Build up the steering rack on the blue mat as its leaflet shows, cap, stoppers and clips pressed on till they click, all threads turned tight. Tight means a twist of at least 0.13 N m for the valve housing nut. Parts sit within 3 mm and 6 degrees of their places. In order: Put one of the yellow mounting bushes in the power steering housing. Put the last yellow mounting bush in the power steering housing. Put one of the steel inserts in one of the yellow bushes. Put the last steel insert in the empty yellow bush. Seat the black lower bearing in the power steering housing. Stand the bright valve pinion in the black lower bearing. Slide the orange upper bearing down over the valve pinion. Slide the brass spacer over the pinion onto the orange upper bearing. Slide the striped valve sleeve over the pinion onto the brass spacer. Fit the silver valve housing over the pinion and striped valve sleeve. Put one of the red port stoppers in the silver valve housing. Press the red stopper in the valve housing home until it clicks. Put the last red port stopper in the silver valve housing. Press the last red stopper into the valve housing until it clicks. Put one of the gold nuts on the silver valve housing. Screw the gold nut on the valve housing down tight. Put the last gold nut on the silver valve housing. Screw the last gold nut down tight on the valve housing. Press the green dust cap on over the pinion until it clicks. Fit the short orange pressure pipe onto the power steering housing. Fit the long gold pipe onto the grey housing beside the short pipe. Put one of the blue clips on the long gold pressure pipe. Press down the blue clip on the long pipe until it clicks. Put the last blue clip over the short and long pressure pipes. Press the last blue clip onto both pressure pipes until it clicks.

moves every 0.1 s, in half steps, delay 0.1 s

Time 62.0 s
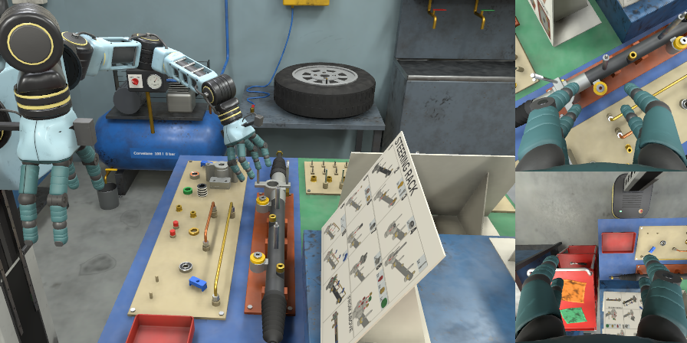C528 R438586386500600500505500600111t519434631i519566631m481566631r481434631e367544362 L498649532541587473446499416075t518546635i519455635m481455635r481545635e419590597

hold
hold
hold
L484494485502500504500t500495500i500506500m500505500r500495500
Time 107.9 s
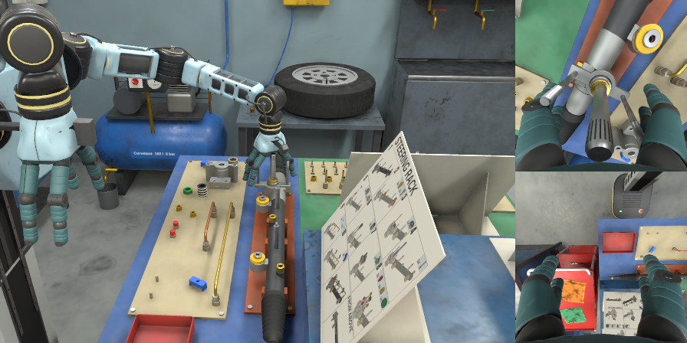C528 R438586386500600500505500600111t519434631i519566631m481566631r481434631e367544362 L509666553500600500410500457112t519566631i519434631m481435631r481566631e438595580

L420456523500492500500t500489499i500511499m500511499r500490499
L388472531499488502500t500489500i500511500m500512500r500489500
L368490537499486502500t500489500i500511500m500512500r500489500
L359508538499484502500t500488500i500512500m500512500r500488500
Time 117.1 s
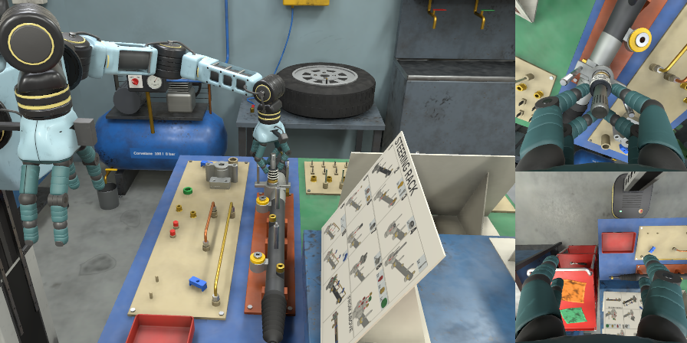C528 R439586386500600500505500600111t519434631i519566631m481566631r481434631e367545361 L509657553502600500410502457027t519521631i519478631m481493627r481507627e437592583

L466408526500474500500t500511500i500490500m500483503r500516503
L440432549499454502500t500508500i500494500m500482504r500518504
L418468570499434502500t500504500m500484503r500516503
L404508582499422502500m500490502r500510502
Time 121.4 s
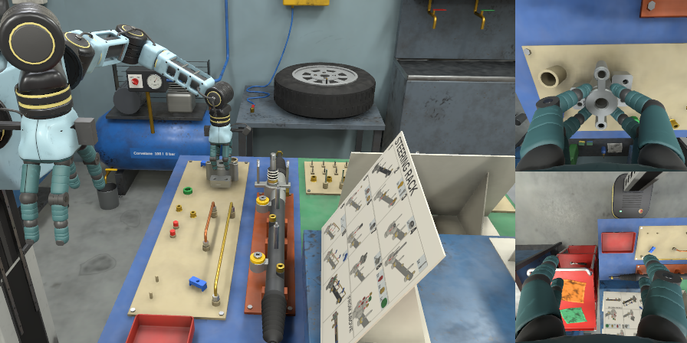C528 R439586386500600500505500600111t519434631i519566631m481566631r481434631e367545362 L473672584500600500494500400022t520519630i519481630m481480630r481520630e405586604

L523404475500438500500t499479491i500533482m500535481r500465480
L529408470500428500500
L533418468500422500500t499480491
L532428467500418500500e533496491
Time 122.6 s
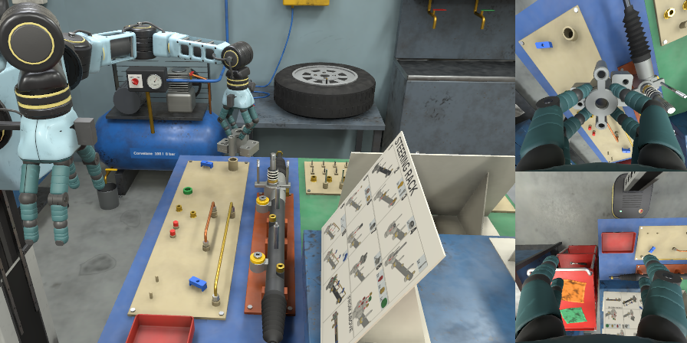C528 R439586386500600500505500600111t519434631i519566631m481566631r481434631e367545362 L487640571500600500591500459022t520518629i519481630m481481630r481520630e416584600

L534456464500410500500
L534458464500410500500
L534462464500410500500
L534464464501410498500
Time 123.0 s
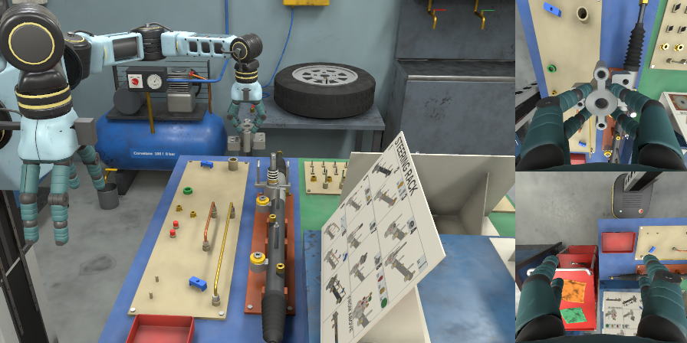C528 R439586386500600500505500600111t519434631i519566631m481566631r481434631e367545362 L493634565499600500600501506021t520518629i519481630m481481630r481520630e423584596

L534466464501410498500
L534468464501408498500
L536472465500408500500
L537474463500408500500t498480491i501533481m501534480r501465480
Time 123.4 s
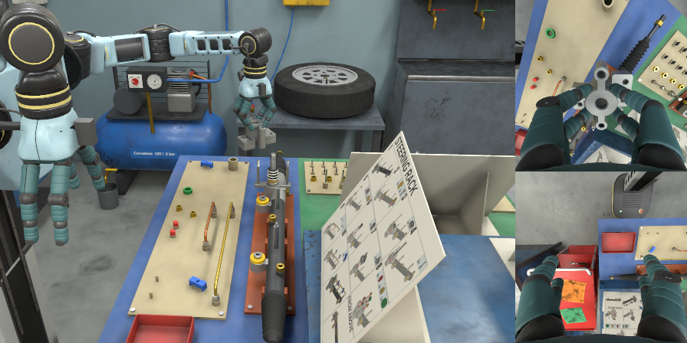C528 R439586386500600500505500600111t519434631i519566631m481566631r481434631e367545362 L499629560500600500585500552022t520518629i519481630m481481630r481520630e430584591

L536480465500408500500i501533481m501534480r501465480
L536486462501408498500i501533481m501534480r501465480e540492460
L534496464500410497500i501533482m501534481r501465480
L533506465500414497500i501533482m501534481r501465480
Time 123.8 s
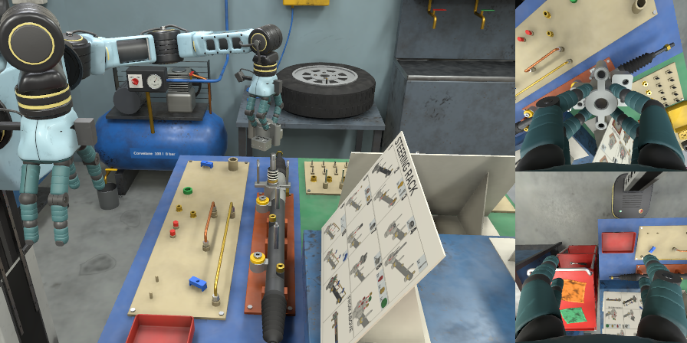C528 R439586386500600500505500600111t519434631i519566631m481566631r481434631e367545362 L505626555499600500555501583021t520518629i519481630m481481630r481520630e437583585

L527522473500430497500i501533482m501534481r501465480
L518532481501450498500i502533482m502534481r502465481
L509528489500470500500i502533482m502534481r502465481
Li502533482m502534481r502465481
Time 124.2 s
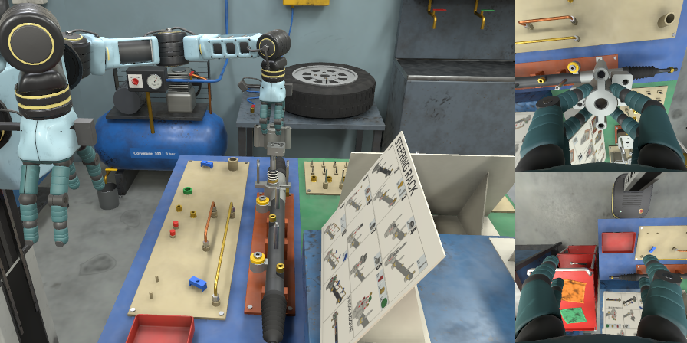C528 R439586386500600500505500600111t519434631i519566631m481566631r481434631e367544361 L511629550500600500512500599021t520518629i519481630m481481630r481520630e441584580

Li502533482m502534481r502465481
Li502533482m502534480r502465480
Li502533482m502534480r502465480
Li502533482m502534480r502465480
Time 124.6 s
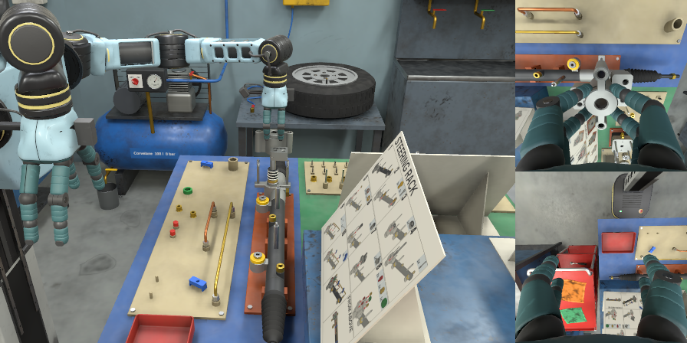C528 R439586386500600500505500600111t519434631i519566631m481566631r481434631e367544361 L511632549500600500505500600021t520518629i519481630m481481630r481520630e441585580

Li502533482m502534480r502465480
Li502533482m502534480r502465480
L494496501i502533482m502534480r502465480
L493496502501502498500i502533482m502534480r502465480
L493500502i502533482m502534481r502465480
L493504502i502533482m502534481r502465480
L494508501i502533482m502534481r502465480
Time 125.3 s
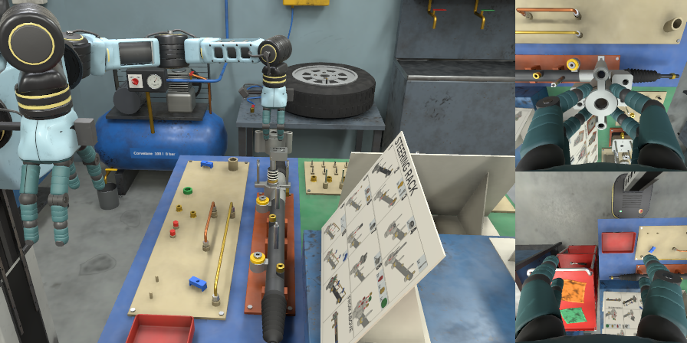C528 R439586386500600500505500600111t519434631i519566631m481566631r481434631e367544361 L511632549500600500506500600021t520518629i519481630m481481630r481520630e441585580

L496510499i502533482m502534480r502465480
L497510500i502533482m502534480r502465480
L497510500t498481492i502533482m502534481r502465480
L497512500i502533482m502534481r502465480
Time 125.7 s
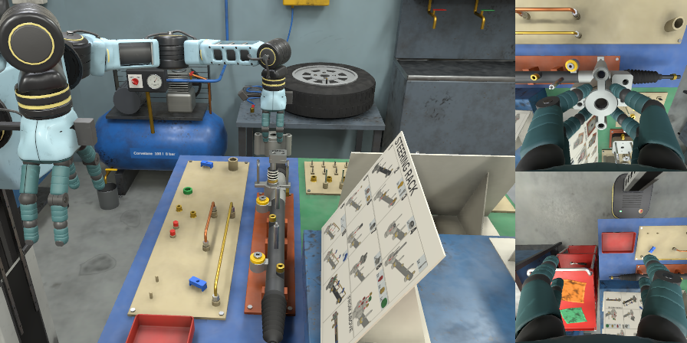C528 R439586386500600500505500600111t519434631i519566631m481566631r481434631e367544361 L511634549500600500506500600021t520518629i519481630m481481630r481520630e441586580

L496512499i502533482m502534481r502465480
L496512499i502533482m502534480r502465480
L496512499i502533482m502534480r502465480
L497512500i502533482m502534480r502465480
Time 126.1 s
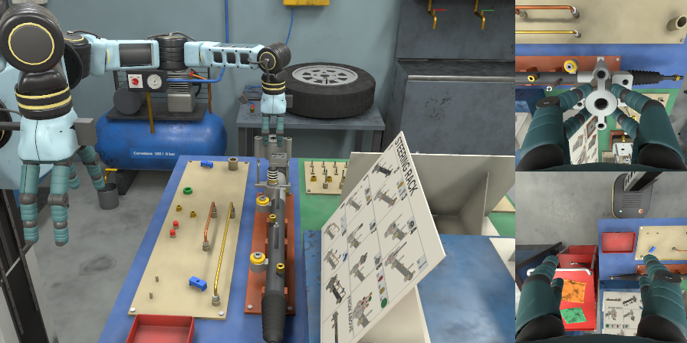C528 R439586386500600500505500600111t519434631i519566631m481566631r481434631e367544361 L511637549500600500506500600022t519519629i519481630m481481630r481520630e440587580

L497510500i502533482m502534480r502465480
L497510500i502533482m502534480r502465480
L497510500i502533482m502534480r502465480
L496514499i502532482m502534480r502465480
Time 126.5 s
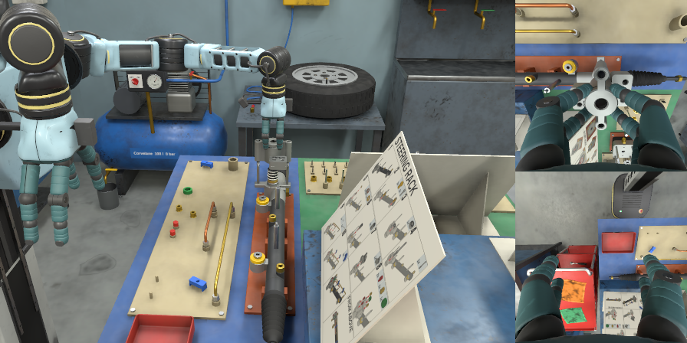C528 R439586386500600500505500600111t519434631i519566631m481566631r481434631e367544361 L511639549500600500506500600022t519519629i519481630m481481630r481520630e440587580

L497512500i502533482m502534480r502465480
L497512500i502533482m502534480r502465480
L497512500i502533482m502534480r502465480
L496512499i502533482m502534480r502465480
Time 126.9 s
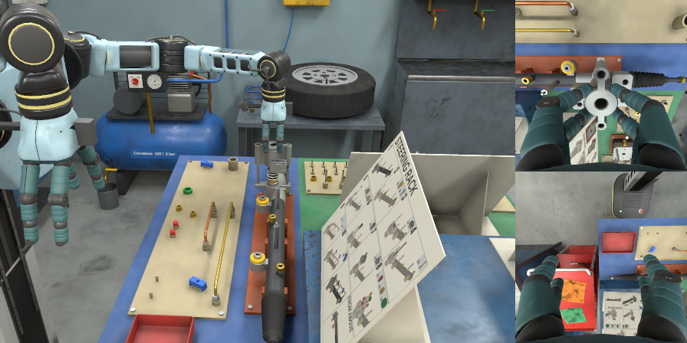C528 R439586386500600500505500600111t519434631i519566631m481566631r481434631e367544361 L511641549500600500506500600022t519519629i519481630m481481630r481520630e440588580

L496512499i502533482m502534480r502465480
L496512502i503533482m502534480r502465480
L496512502i503533482m502534480r502465480
L497512500i503532482m503534480r502465480
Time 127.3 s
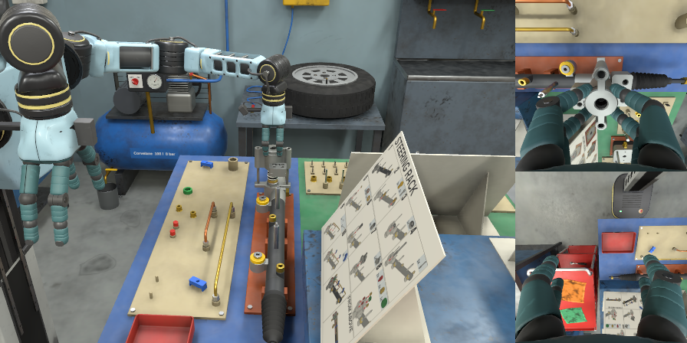C528 R439586386500600500505500600111t519434631i519566631m481566631r481434631e367544361 L511644549500600500506500600022t519519629i519481630m481481630r481520630e440589580

L497512500i503533482m503534480r503465480
L497512500i503533482m503534480r503465480
L497510500i503533482m503534480r503465480
L497510500i503533482m503534480r503465480
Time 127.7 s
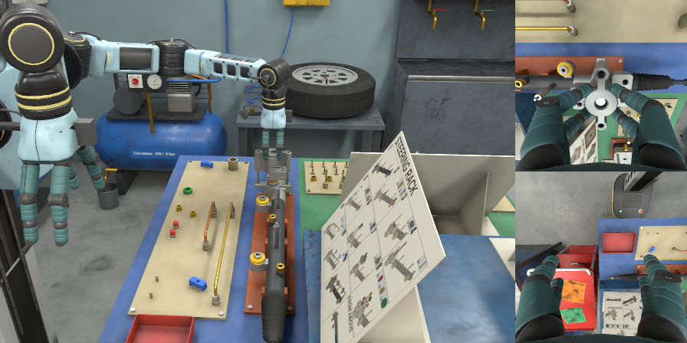C528 R439586386500600500505500600111t519434631i519566631m481566631r481434631e367544361 L511647549500600500506500600022t519519629i519481630m481481630r481520630e440590580

L497510500i503532482m503534480r503465480
L494512501i503532482m503534480r503465480
L494512501i503533482m503534480r503465480
L496512502i503533482m503534480r503465480
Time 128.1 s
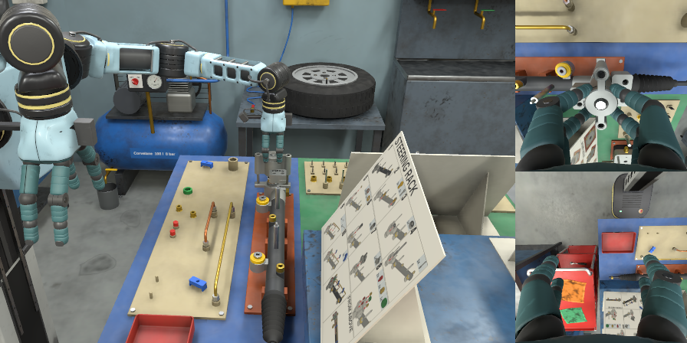C528 R439586386500600500505500600111t519434631i519566631m481566631r481434631e367544361 L511649549500600500506500600022t519519629i519481630m481481630r481520630e440591580

L497512500i503532482m503534480r503465480
L497512500i503532482m503534480r503465480
L497512500i503532482m503534480r503465480
L497510500i503532482m503534480r503465480
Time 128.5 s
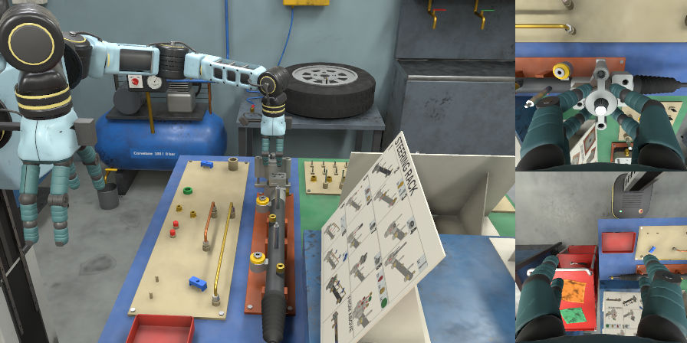C528 R439586386500600500505500600111t519434631i519566631m481566631r481434631e367544361 L511652549500600500506500600022t519519629i519481630m481481630r481520630e440592579

L497510500i503533482m503534480r503465480
L497510500i503533482m503534480r503465480
L496512499i503532482m503534480r503465480
L496512499i503532482m503534480r503465479
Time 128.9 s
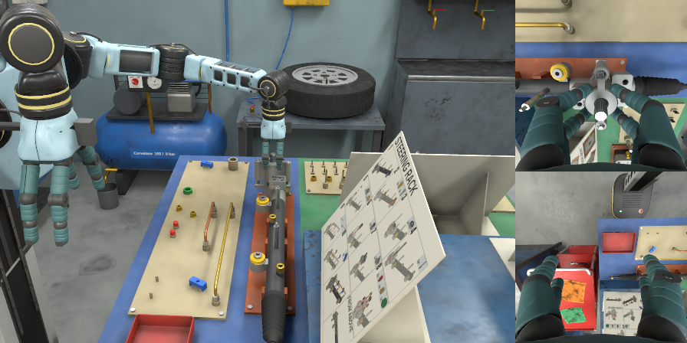C528 R439586386500600500505500600111t519434631i519566631m481566631r481434631e367544361 L511654549500600500506500600022t519519629i519481630m481481630r481520630e440593579

L496512502i503532482m503535480r503465479
L496508502i503532482m503535480r503465480
Li503533482m503535480r503465480
Li503533482m503535480r503465480
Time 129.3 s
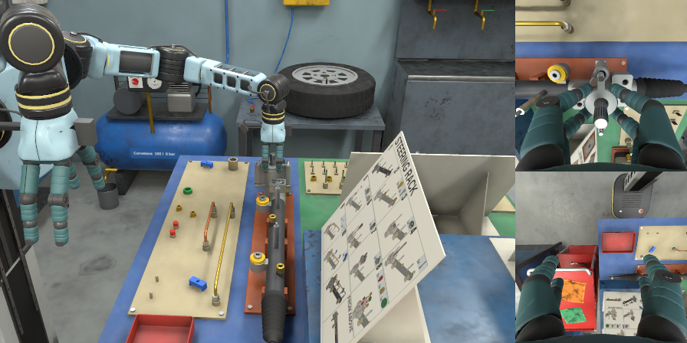C528 R439586386500600500505500600111t519434631i519566631m481566631r481434631e367544361 L511657549500600500506500600022t519519629i519481630m481481630r481520630e440594579

Li503533482m503535480r503465480
Li503532482m503535480r503465480
Li503532482m503535480r503465480
L497500500t499484494i502528486m502530484r502469484
L497498500t499493498i501513496m501514495r501486495
L496494502t500501500i500499500m500499500r500501500
L496474502t500503500i500497500m500497500r500503500
L496448502501502498500t500503500i500497500m500497500r500503500
L485418493501514498500
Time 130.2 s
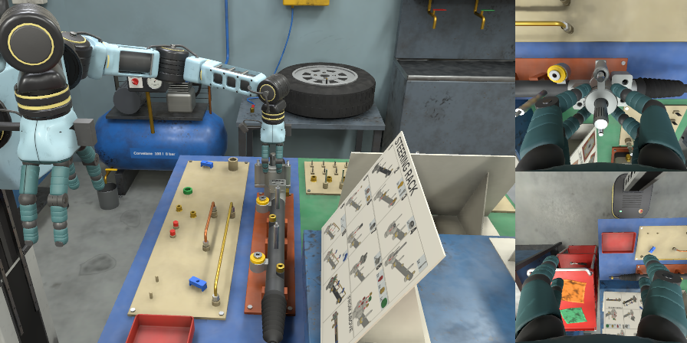C528 R439586385500600500505500600111t519434631i519566631m481566631r481434631e367544361 L511656549500600500506500600027t519521630i519478631m481478631r481522630e440594579

L470400483500532500500i500499500m500499500
L450408470500556500500t499502500i500498500m500498500r500502500
L431430458499578502500t499503501i500497501
L418462449500594503500m500498501r500502501
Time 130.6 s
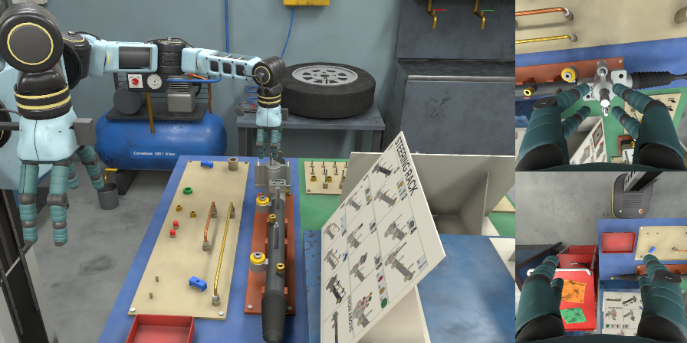C528 R438586386500600500505500600111t519434631i519566631m481566631r481434631e367544361 L507643547501600500519499598030t519523630i519477630m481476630r481524630e438589582

L407488446500602503500t500502501m500498501
L402508447500604503500
L399522447499604502500t500501500i500499500m500499500
L398532449499604502500
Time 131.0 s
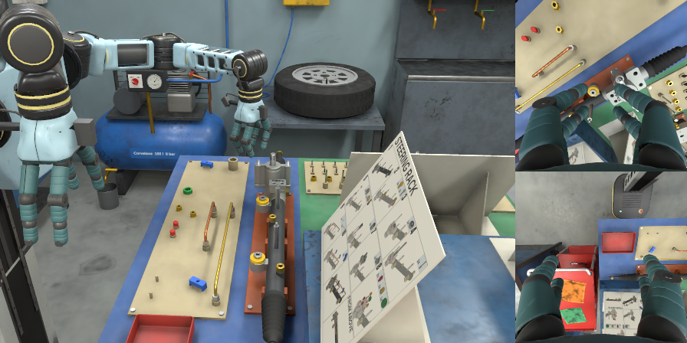C528 R438586385500600500505500600111t519434631i519566631m481566631r481434631e367544361 L495639539502600500565499576035t519526631i519474631m481474631r481526631e434588587

L398538451500604503500e477504520
L398546454500604503500
L400550455500602503500
L400554458499600502500
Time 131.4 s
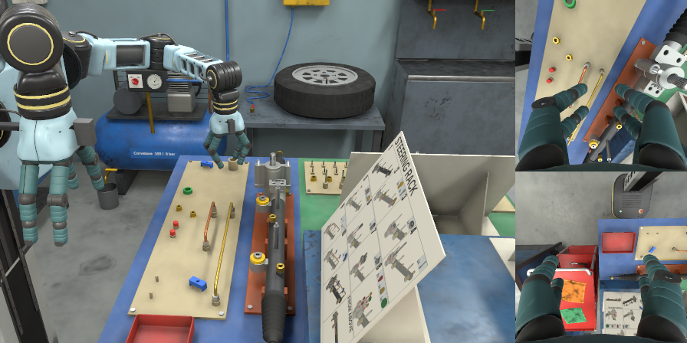C528 R438586386500600500505500600111t519434631i519566631m481566631r481434631e367544361 L479644532502600500595498531037t519526631i519474631m481473631r481526631e430589591

L400556461499600502500
L401560464499598502500
L404564466500596503500
L405568468500594503500
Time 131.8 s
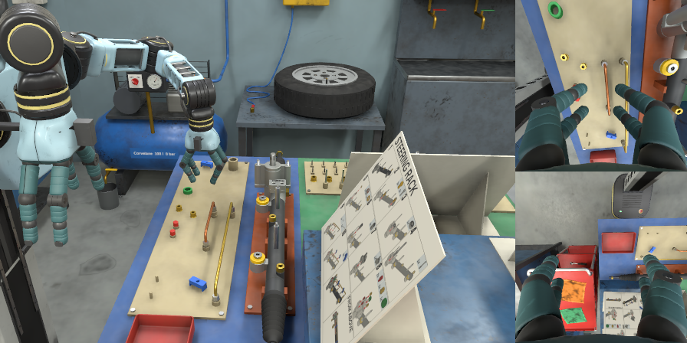C528 R438586385500600500505500600111t519434631i519566631m481566631r481434631e367544361 L464653525501600500597499477037t519526631i519474631m481473631r481526631e427592592

L409572470499594502500
L412576473499590502500
L418580478499586502500e499528492
L431578483499570502500
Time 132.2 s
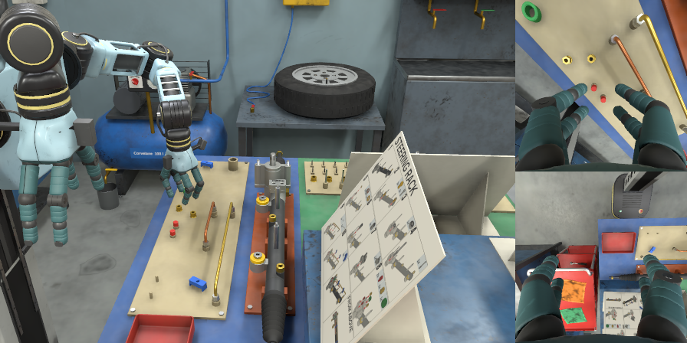C528 R438586385500600500505500600111t519434631i519566631m481566631r481434631e367544361 L452662521500600500578500437037t519526631i519473631m481473631r481526631e426596592

L449570487500552500500
L468548492498532499500
L483528496
hold
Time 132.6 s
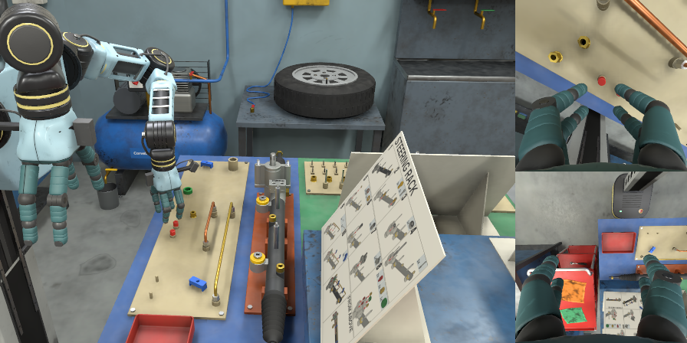C528 R438586385500600500505500600111t519434631i519566631m481566631r481434631e367544361 L442675518500600500548500412037t519526631i519473631m481473631r481526631e426600590

L496504502500502500500
hold
hold
L502514501
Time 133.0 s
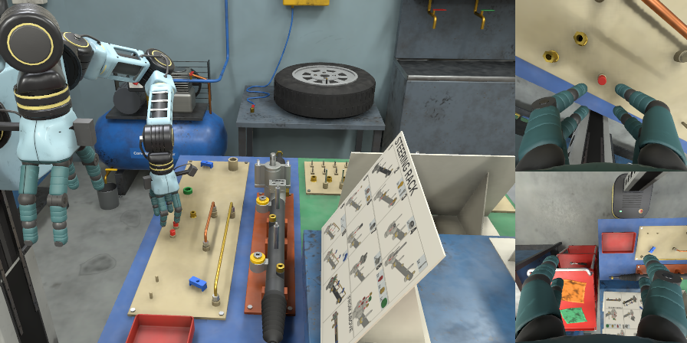C528 R438586385500600500505500600111t519434631i519566631m481566631r481434631e367544361 L441677518500600500545500411037t519526631i519473631m481473631r481526631e426601590

L504526501
L504534501
L502534501
L499524502
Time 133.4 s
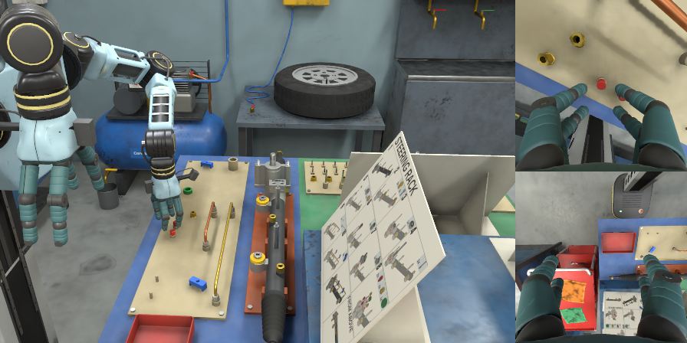C528 R438586385500600500505500600111t519434631i519566631m481566631r481434631e367544361 L442681518500600500545500411037t519526631i519473631m481473631r481526631e426602589

hold
hold
hold
hold
Lt500496500i500506500m500505500r500494500
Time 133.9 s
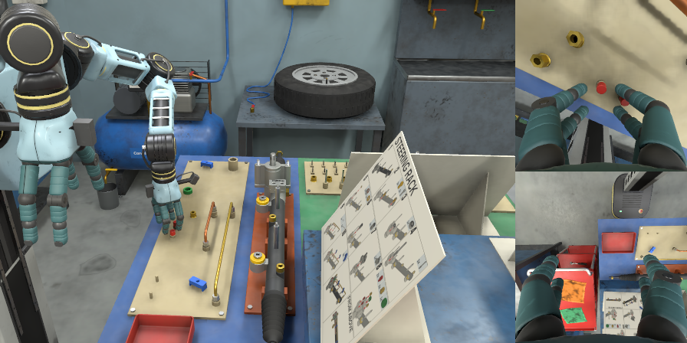C528 R438586385500600500505500600111t519434631i519566631m481566631r481434631e367544361 L442683518500600500546500411037t519526631i519473631m481473631r481526631e426603589

L499502502
Lt500496500m500505500
Lt500496500i500506500m500505500r500494500
L497500500t500496500i500506500m500505500r500494500
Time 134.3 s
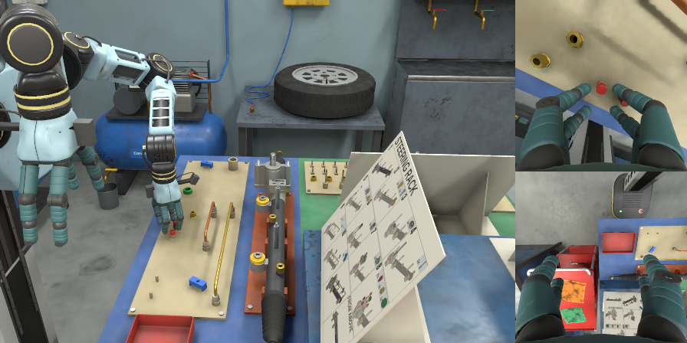C528 R438586385500600500505500600111t519434631i519566631m481566631r481434631e367544361 L442683518500600500546500411027t519522631i519479631m481478631r481521631e426603589

Lt500496500m500505500r500494500
Lt500496500i500506500m500505500r500494500
Lt500496500i500506500m500505500r500494500
Lt500496500i500506500m500505500r500495500
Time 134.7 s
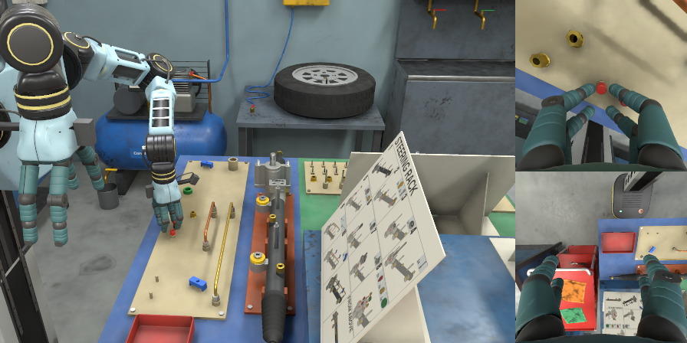C528 R438586385500600500505500600111t519434631i519566631m481566631r481434631e367544361 L442683518500600500546500411016t519517631i519485631m481484631r481514631e426603589

Lt500496500m500505500
L499498502t500498500i500501500m500505500
L499492502t500496498i500509496m500506497r500493497
L499474502t500492496i500516492m500512494r500486493
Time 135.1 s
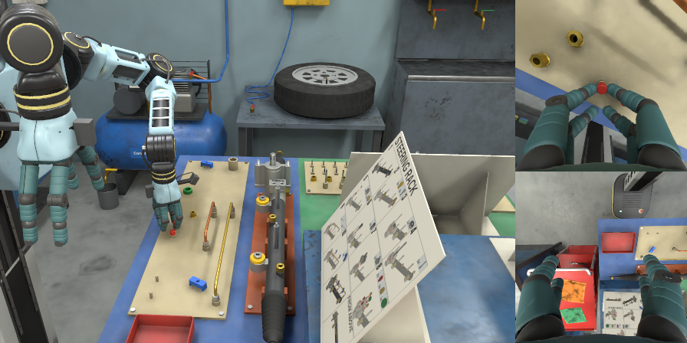C528 R438586385500600500505500600111t519434631i519566631m481566631r481434631e367544361 L442683518500600500546500411012t519515631i519487632m481489631r481510631e426603589

L502452504500502500500t500488495i500521489m500516491r500482490
L516432515500516500500m500513493r500486492
L535420530500534500500i500519491
L553416545500552500500
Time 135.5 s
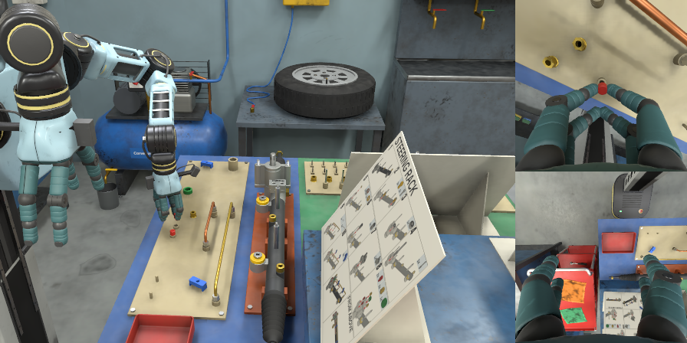C528 R438586385500600500505500600111t519434631i519566631m481566631r481434631e367544361 L443676519500600500542500409008t519514630i519489631m481493628r481504628e426601590

L567416557502566501500
L578420565502574501500
L585426570500578500500
L589430571500580500500
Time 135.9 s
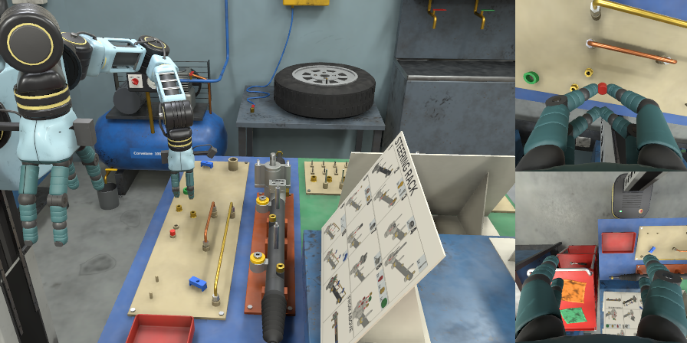C528 R438586385500600500505500600111t519434631i519566631m481566631r481434631e367544361 L453663527500600500509500400008t519514630i519489631m481493628r481504628e423592595

L590434573500582500500
L595438574500584500500
L596442575501586498500e504472501
L599448575501588498500e510478498
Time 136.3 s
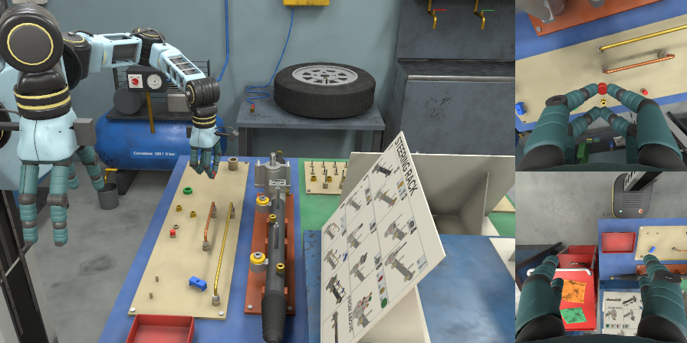C528 R438586386500600500505500600111t519434631i519566631m481566631r481434631e367545361 L468653539499600500466500406008t519514630i519489631m481493628r481504628e421587597

L602452574501588498500e522482489
L605460574500590500500e528486484
L606468572500590500500
L608480574500592497500
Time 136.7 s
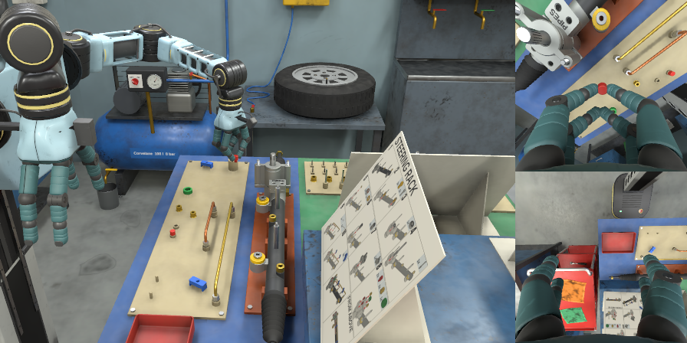C528 R438586386500600500505500600111t519434631i519566631m481566631r481434631e367544361 L484646550499600500426499432008t519514630i519489631m481493628r481504628e423583596

L607498571500590497500
L596530562500580497500
L580558551501566498500
L552574534503546497500
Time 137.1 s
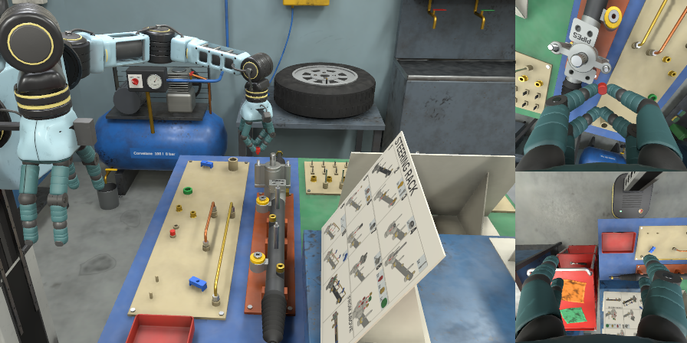C528 R438586386500600500505500600111t519434631i519566631m481566631r481434631e367544361 L501647561499600499404499472008t519514630i519489631m481493628r481504628e430583591

L528574520
L509554508
hold
hold
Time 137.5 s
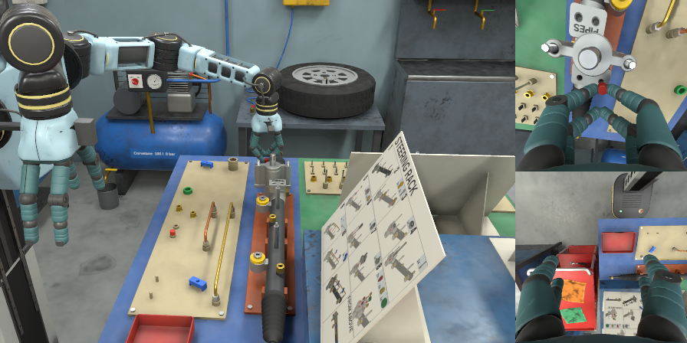C528 R439586386500600500505500600111t519434631i519566631m481566631r481434631e367544361 L506656564499600500401499487008t519514630i519489631m481493628r481504628e434587587

hold
hold
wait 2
L499502502
L500504500
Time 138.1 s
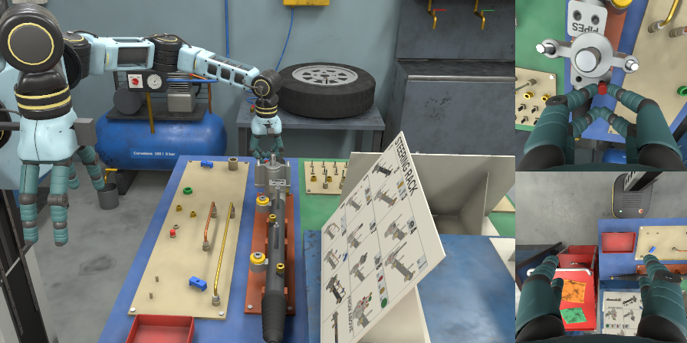C528 R439586386500600500505500600111t519434631i519566631m481566631r481434631e367544361 L506658564500600500401500487008t519514630i519489631m481493628r481504628e434588587

L500508500
L500510500
L499514502
L497514500
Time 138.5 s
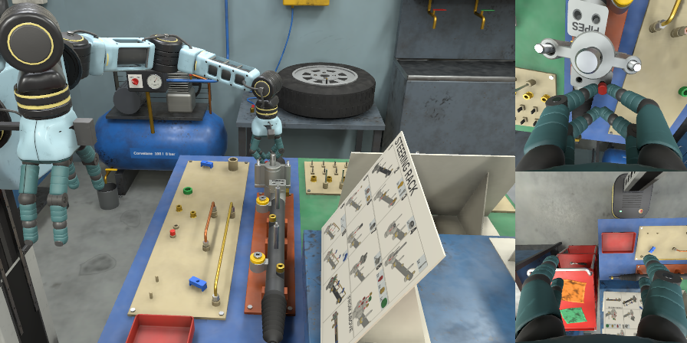C528 R438586386500600500505500600111t519434631i519566631m481566631r481434631e367544361 L507659564500600500401500487008t519514630i519489631m481493628r481504628e435588586

L497510500
hold
hold
L497500500
